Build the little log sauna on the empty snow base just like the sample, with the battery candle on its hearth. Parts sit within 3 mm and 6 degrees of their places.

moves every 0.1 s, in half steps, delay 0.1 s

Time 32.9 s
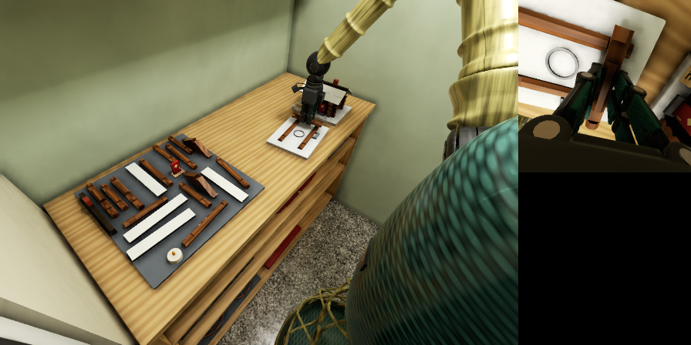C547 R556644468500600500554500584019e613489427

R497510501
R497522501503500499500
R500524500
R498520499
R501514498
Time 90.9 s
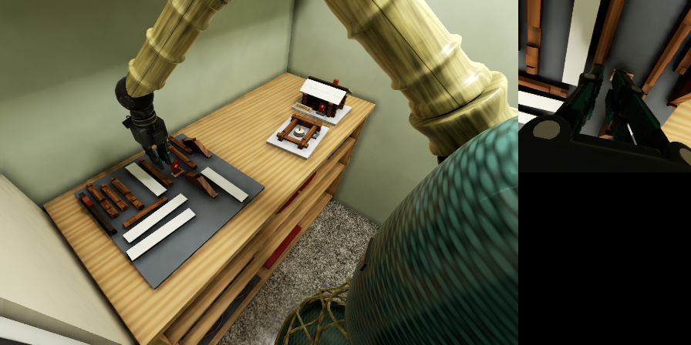C547 R420634387501600500563500578015e511495374

R411502442499502502500
R420508450499502502503
R432514458501502503503
R446526465501502503497
R462538473
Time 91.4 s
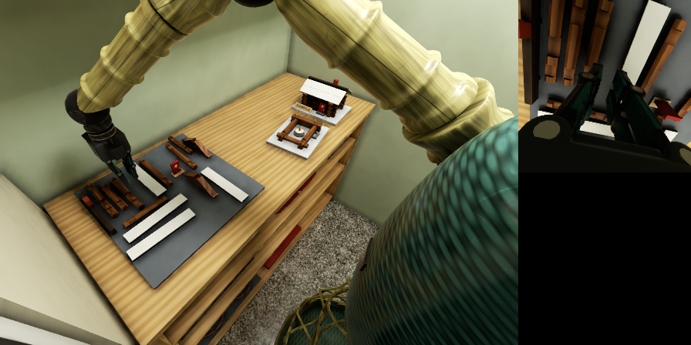C547 R399637373501600500564500576017e498508363

R476542485
R489538494
R498526499
hold
R502502501
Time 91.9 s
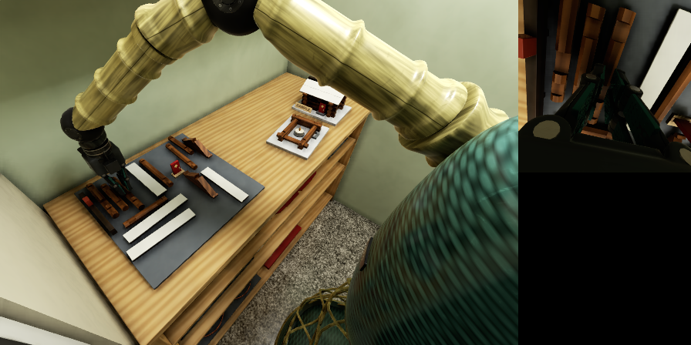C547 R394646370500600500565500576012e492518360

hold
hold
hold
R500506500
R500514500498500499500
R500518500
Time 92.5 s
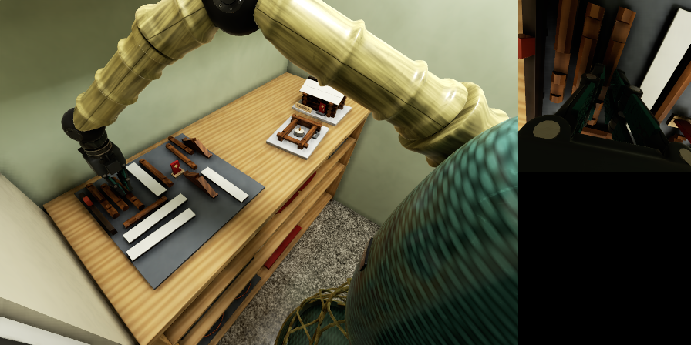C547 R394646370500600500565500576012e492518360

R502516501
R504508505
R508500506
R509500509
R507500508
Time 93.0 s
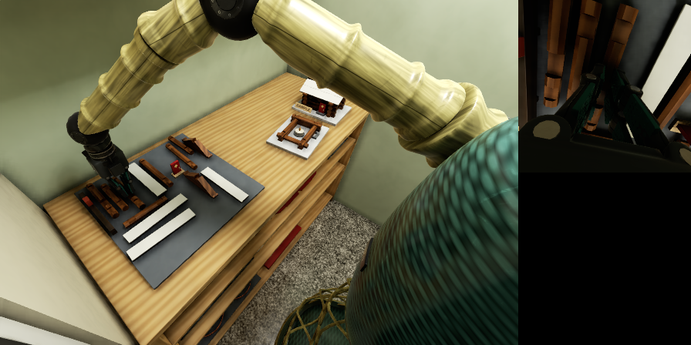C547 R395649371500600499565501576012e492519362

R503488506
R501478503
R500482500
hold
R500500500
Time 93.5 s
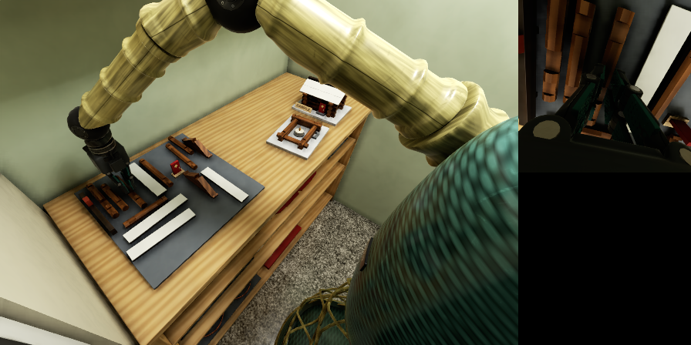C547 R396646372500600499565501576012e493517362

hold
R499498497
R489498490
R475498483e489518494
R465500477
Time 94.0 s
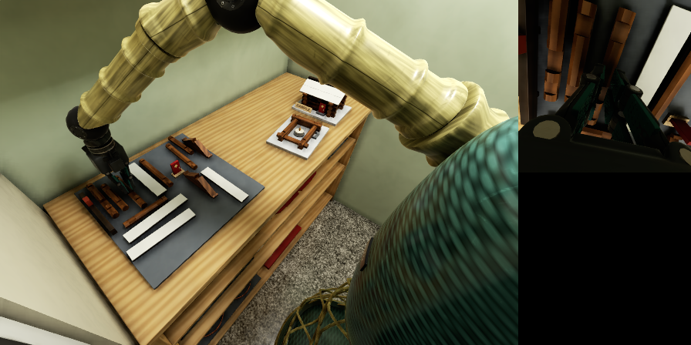C547 R395646372500600499565500576012e492518362

R462500473500498500500
R467498476
R479498484
R490498493
R496500498
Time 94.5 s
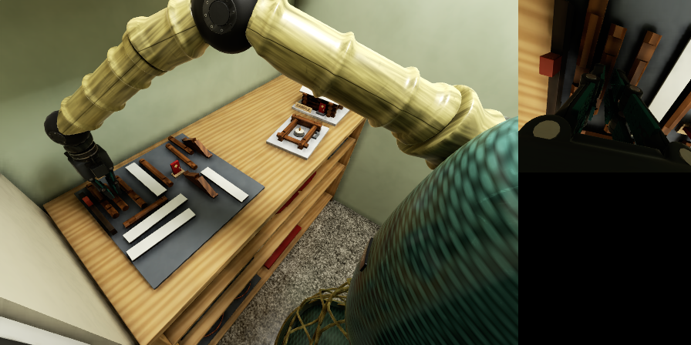C547 R386646366501600499564500577012e488524358

hold
R500500500
R500500500
R500506500
R500514500
R500518500
